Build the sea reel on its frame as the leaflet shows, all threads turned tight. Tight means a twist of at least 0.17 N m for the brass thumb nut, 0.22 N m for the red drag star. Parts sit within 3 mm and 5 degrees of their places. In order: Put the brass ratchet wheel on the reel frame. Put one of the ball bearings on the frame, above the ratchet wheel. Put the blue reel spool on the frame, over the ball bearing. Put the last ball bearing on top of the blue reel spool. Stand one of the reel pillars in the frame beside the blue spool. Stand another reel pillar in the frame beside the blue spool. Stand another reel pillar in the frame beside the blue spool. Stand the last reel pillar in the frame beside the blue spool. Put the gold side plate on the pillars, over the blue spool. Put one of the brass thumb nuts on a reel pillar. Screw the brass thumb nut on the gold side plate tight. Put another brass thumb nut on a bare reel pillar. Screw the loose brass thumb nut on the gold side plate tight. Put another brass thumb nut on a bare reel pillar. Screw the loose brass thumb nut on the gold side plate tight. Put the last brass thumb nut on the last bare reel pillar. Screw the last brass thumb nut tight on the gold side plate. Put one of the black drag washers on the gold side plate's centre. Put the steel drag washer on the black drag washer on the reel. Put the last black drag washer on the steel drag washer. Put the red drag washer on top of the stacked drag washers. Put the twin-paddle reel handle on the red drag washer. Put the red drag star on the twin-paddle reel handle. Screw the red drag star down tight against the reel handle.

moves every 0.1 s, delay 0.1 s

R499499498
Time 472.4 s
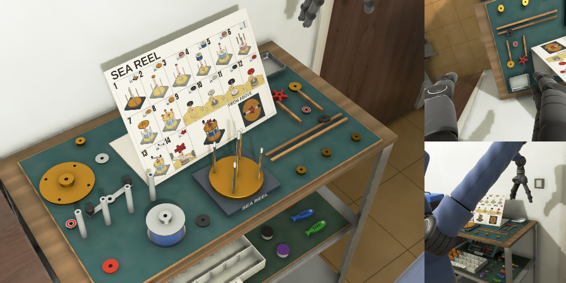C546 R580696552500600499404500471152t500408677i515590678m485590678e677596495

hold
R500499499
Re499499505
Re499497507
R499499498e500496508
Re500496508
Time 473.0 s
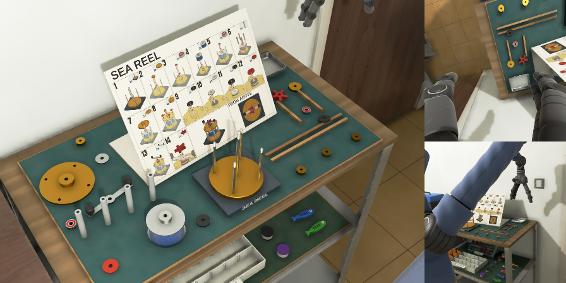C546 R581696552500600499404500471152t500408677i515590678m485590678e677595496

Re500494509
Re500493510
Re500493510
Re500492510
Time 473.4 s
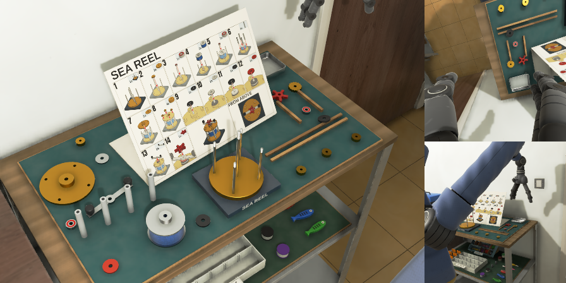C546 R581696552500600499404500471152t500408677i515590678m485590678e678592499

R499499499e500492511
Re500492511
Re500492511
Re500492510
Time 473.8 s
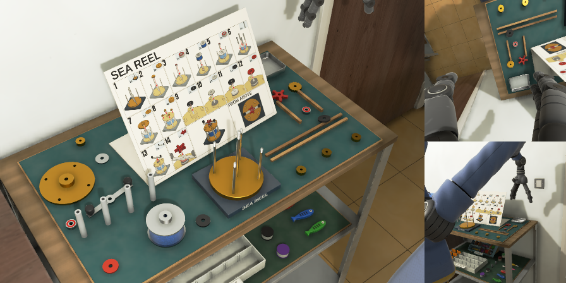C546 R580696552500600499404500470152t500408677i515590678m485590678e679586504

Re500492510
Re499492510
Re499492510
Re499492510
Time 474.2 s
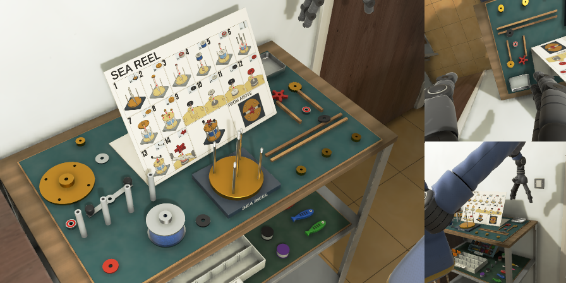C546 R580696552500600499404500471152t500408677i515590678m485590678e679582507

Re499493509
Re498494507
Re498496506
R499498498e498497505
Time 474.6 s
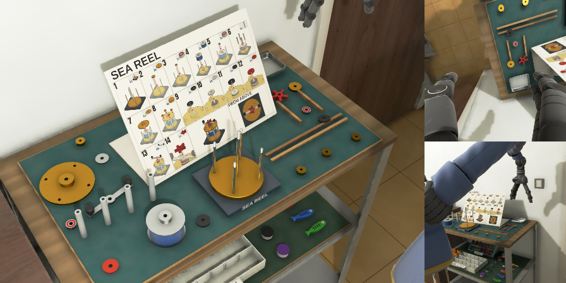C546 R581696552500600499404500471152t500408677i515590678m485590678e679578510

Re499498504
hold
hold
hold
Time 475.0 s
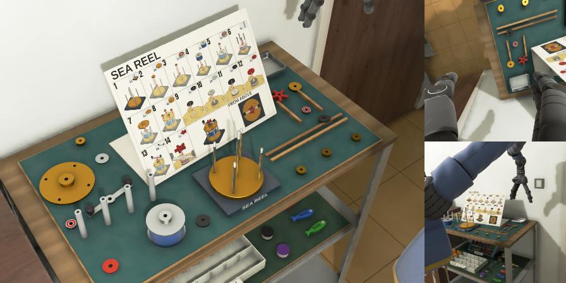C546 R581696552500600499404500471152t500408677i515590678m485590678e679577510

hold
R500498499
R502498500 B500501501
R506498501500501500500 B500501503
R509498502 B500502505
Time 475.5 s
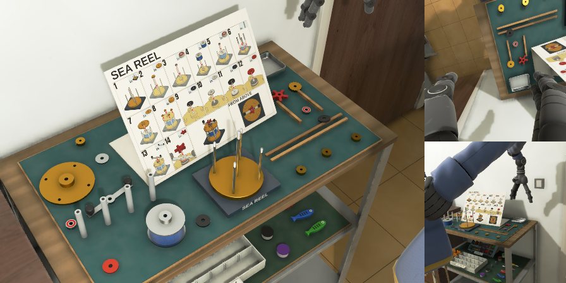C546 R581696552500600499404500470152t500408677i515590678m485590678e679577511

R512498503500501500500 B499503507
R515498504500502500500 B499504508
R518498504501503500500 B499505510
R522499506501503499500 B499506512
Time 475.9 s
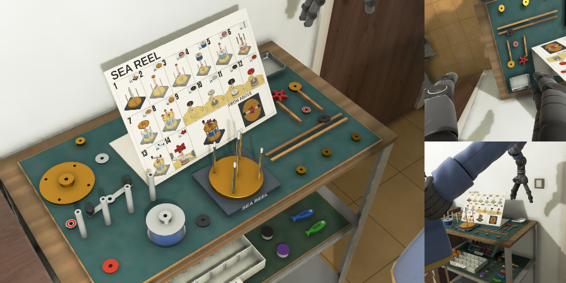C546 R582696552500600499404500471152t500408677i515590678m485590678e681577511

R525499507500503499500e518500502 B499507514
R527499508500503500500e521500502 B499508515
R530499509500503500500e525501503 B499508517
R533499509500503500500e526503503 B499508518
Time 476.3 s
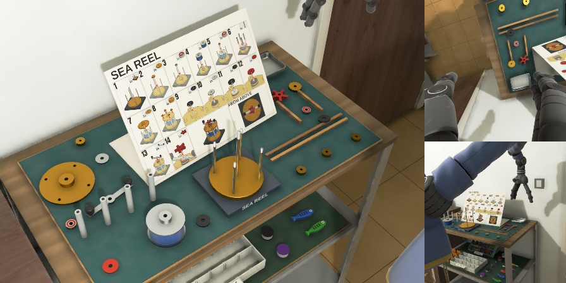C546 R582696552500600500404500471152t500408677i515590678m485590678e680576512

R536498511500504500500e528503502 B499509520
R538499512500505500500e529503501 B498510521
R538498511500505499500 B498511521
R540497511500505499500 B498511522
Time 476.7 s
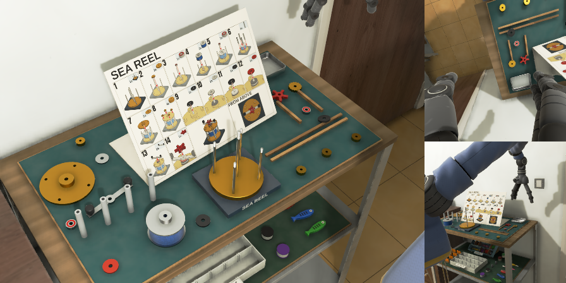C546 R583696553500600500404500471152t500408677i515590678m485590678e681577513

R542498512500505499500 B499511523
R544499513500505500500e535504500 B498511524
R544499514500505500500e535502498 B498512524
R545498513500505499500 B498512524
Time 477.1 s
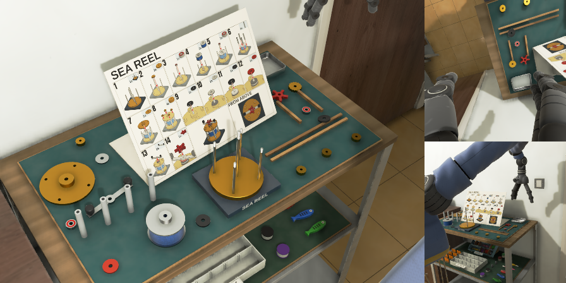C546 R583696553500600499404499472152t500408677i515590678m485590678e682578513

R545498512500505499500 B498512524
R545499513500505499500 B498512525
R545499513501505500500e536505497 B498512525
R544499512501505500500e535504496 B498511524
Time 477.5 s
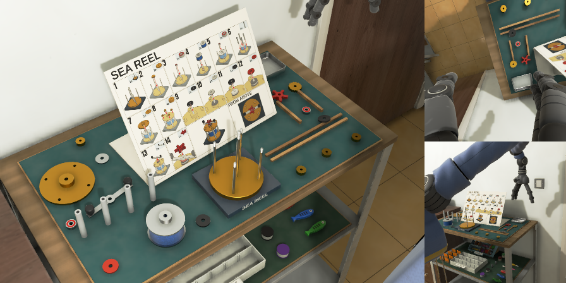C546 R584696553500600499404500472152t500408677i515590678m485590678e683580514

R544498512500505499500e534506497 B499511524
R543498512500505499500e532508498 B499511523
R540498512500505499500e532508498 B498511522
R540498511500505499500e531508498 B498511522
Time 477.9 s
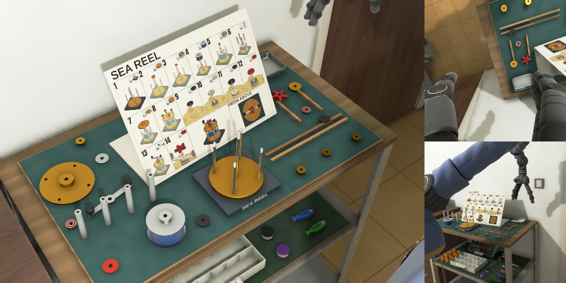C546 R585696553500600500404500472152t500408677i515590678m485590678e684582513

R539498510500504499500e530508497 B498510521
R536498509500504500500e528508497 B499510520
R534499509500504500500 B499509519
R530498509501504499500 B499508517
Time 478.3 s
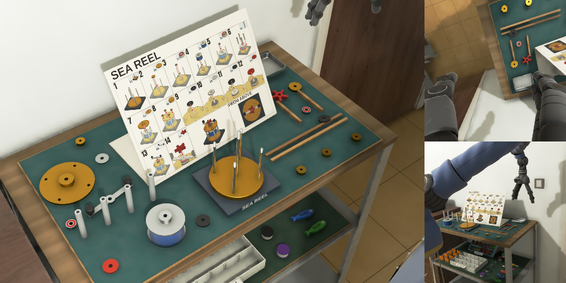C546 R585696553500600499404499473152t500408677i515590678m485590678e684584512

R529499508501503499500 B499508515
R526498507500503499500 B499507514
R523498505e516505498 B499506513
R519499504500502500500e514504498 B499505511
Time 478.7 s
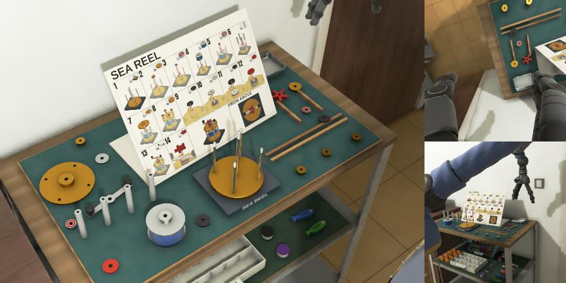C546 R585696553500600499404500473152t500408677i515590678m485590678e684588512

R516498504500502500500 B499505509
R513498503 B499504507
R510499502501501499500 B500502506
R506499500 B500501504
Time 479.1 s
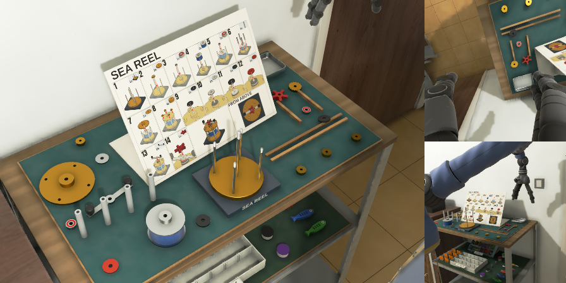C546 R585696553500600499404500472152t500408677i515590678m485590678e684589511

R503498500500501500500
hold
hold
hold
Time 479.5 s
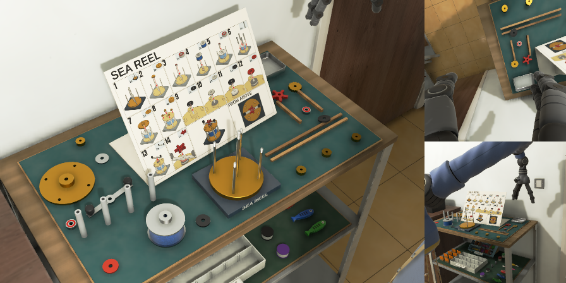C546 R586696553500600499404500473152t500408677i515590678m485590678e684590511

hold
hold
hold
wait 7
R499500498500495500500t500506500i500494500m500494500
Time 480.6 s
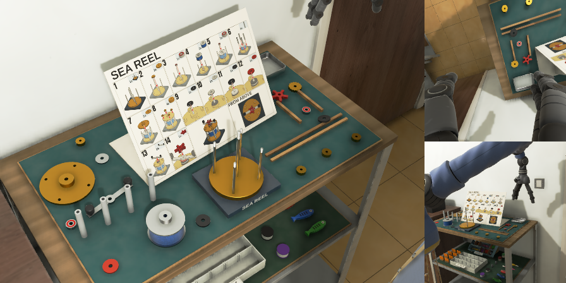C546 R586696553500600499404500473152t500408677i515590678m485590678e684590511

R497503498500490500500t500512500i500488500m500488500
R495506497501483500500t500511500i500489500m500489500
R493509497501477500500t500509499i500490499m500490499
R492510496500474500500t500507499i500490499m500490499e494511508
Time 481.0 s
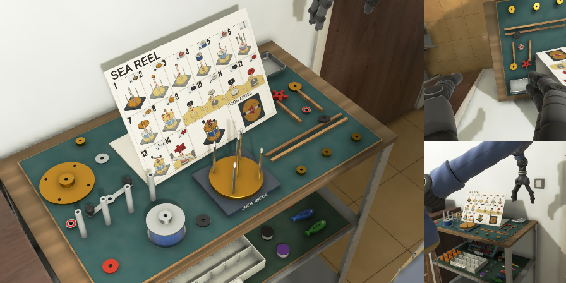C546 R584699553500600500413500451133t500421677i515577678m485577678e682590512

R491510496500473500500t500506500i500489500m500489500e495514509
R492511497500473500500t500506500i500488500m500488500e494509507
R492511497500473500500t500507500i500488500m500488500e492503504
R492510496500473500500t500508500i500488500m500488500e493506505
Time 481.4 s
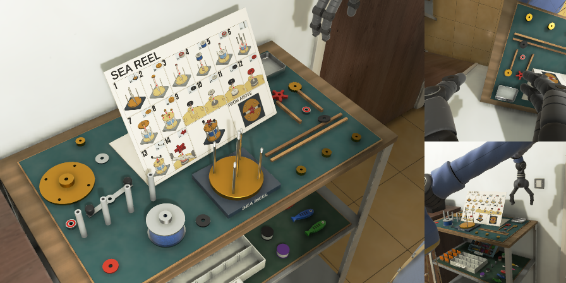C546 R580704552500600500440500420111t500429677i515563678m485562678e679592514

R492510496501473500500t500508500i500488500m500488500e496516509
R492510497500474501500t500508500i500488500m500488500
R492511497500474501500t500509500i500488495m500488495
R492510497500473500500t500509500i500488490m500488490
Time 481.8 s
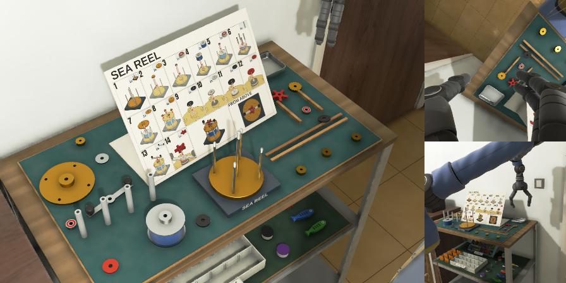C546 R577710552500600500476500403086t500439677i515548677m485548677e677596517

R491510496500473500500t500510500i500487483m500487483e493513508
R491510496500473500500t500509500i500495493m500495493e495515508
R492511497501473500500t500511494i500496493m500496493e494508505
R492510497501473500500t500512488i500499496m500499496
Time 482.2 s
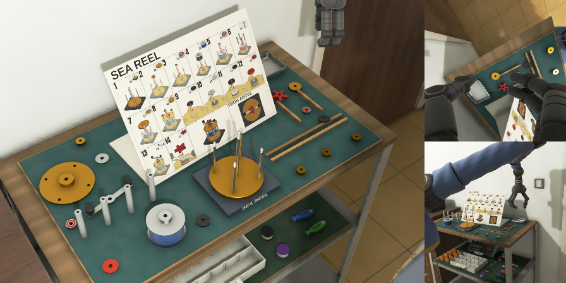C546 R573715551500600500516500401062t500451676i515536664m485536664e673599519

R492510496500473500500t500512485i500498496m500498496e493510506
R492510496500473500500t500510492i500498498m500498498e496517508
R492511497500473501500t500510500i500493497m500493497e494513507
R492511497500473500500t500499501i500501500m500501500
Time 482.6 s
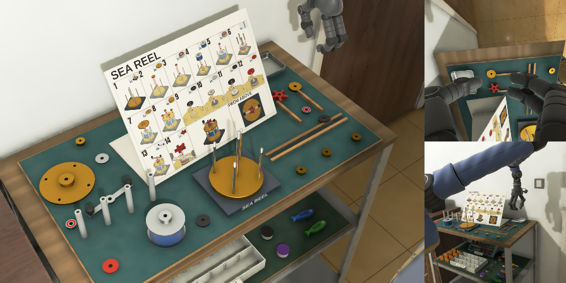C546 R570719550500600500550500413047t500464663i515534660m485534660e671602521

R492510497500473500500t500499496i500501501m500501501
R491510496500473500500t500496496i500504501m500504501e494514506
R492510497500473501500t500499497e495517507
R493511497500473500500t500499498i500501500m500501500
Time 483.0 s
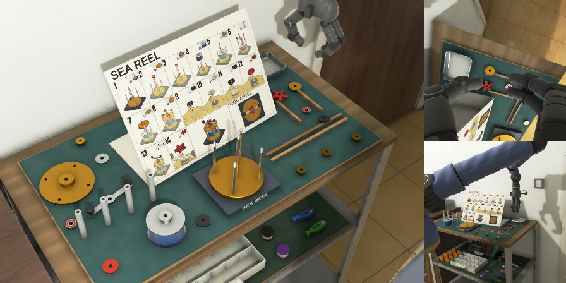C546 R566725549500600499583499445048t500464660i515534660m485534660e666606524

R492510497501474500500
R491510496501474500500e493514506
R492511496500473501500e495518507
R494514497500476500500
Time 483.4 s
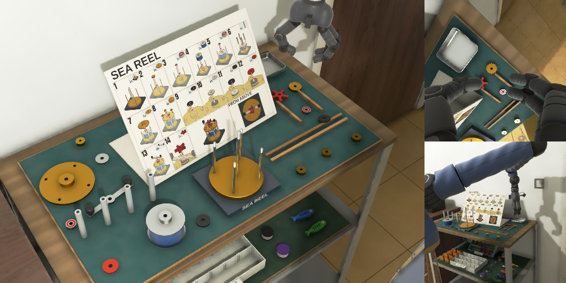C546 R562731548500600500598500481048t500464659i515535660m485535660e663610526

R494517498500480500500
R496524498500487500500e494517506
R498530498500494501500e499530509
R500530498e500528508
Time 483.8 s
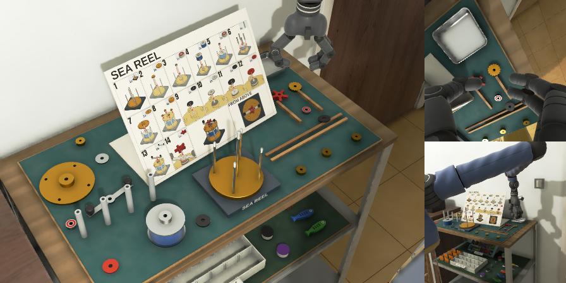C546 R560741548500600500600500502048t500464659i515535660m485535660e660617528

R501525499e498521506
R500517498
R500510498
R500505498
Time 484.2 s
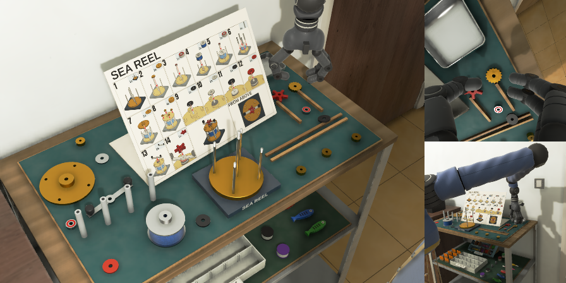C546 R560750548500600500600500502048t500464659i515535660m485535660e659622529

R500503499
hold
hold
hold
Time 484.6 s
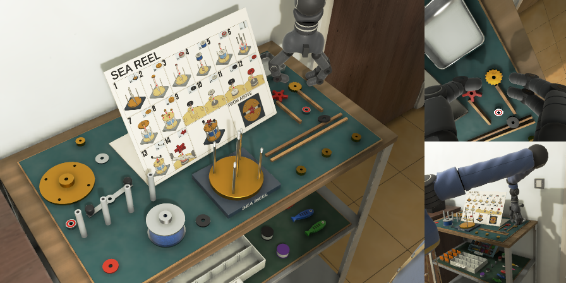C546 R560751548500600500600500502048t500464659i515535660m485535660e659623530

R500498498
hold
R500498498
R500497497
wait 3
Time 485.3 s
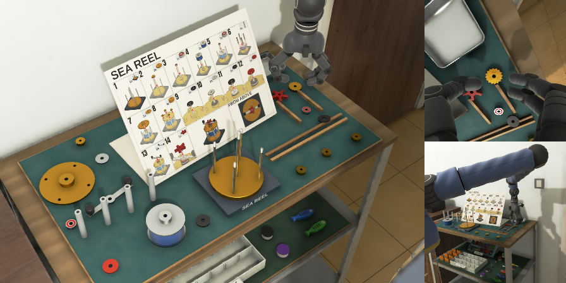C546 R560751548500600500600500502048t500464659i515535660m485535660e659623530

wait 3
R499499499
R499501499
R499503500
R500504500
R500504500e498509502
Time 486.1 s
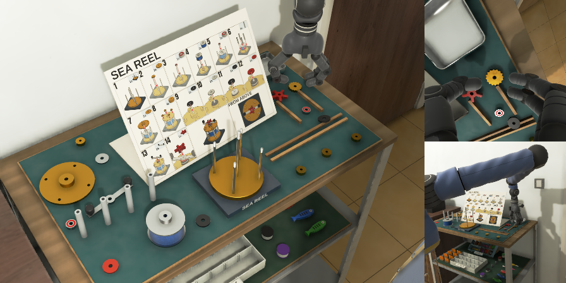C546 R560752548500600500600500502048t500464659i515535660m485535660e659623530

R500504500e499513503
R500505499e499513503
R500504499e499509502
R499504498e499510502
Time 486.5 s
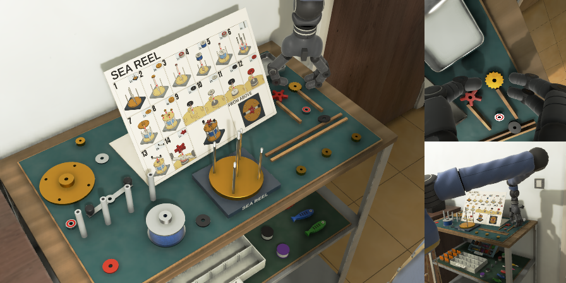C546 R560755548500600500600500502048t500464659i515535660m485535660e659627531

R500503498
hold
hold
hold
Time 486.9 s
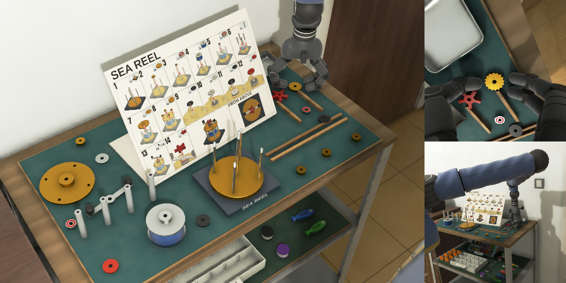C546 R560756548500600500600500502048t500464659i515535660m485535660e659629531

Rt500505500i500495500m500495500
hold
Ri500495500m500495500
Rt500506500i500495500m500495500
Ri500495500m500495500
